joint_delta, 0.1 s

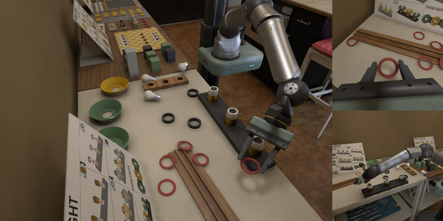R joints 19 57 5 60 -59 42 -100, 770 -335 908, 36 -65 -67, -86 -51 4, 54. Torso joints 454. Base. Camera 1051 -658 1424, -73 21 -65, 30 95 -3

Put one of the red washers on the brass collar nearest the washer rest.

R451446475567525589608498 B500500500
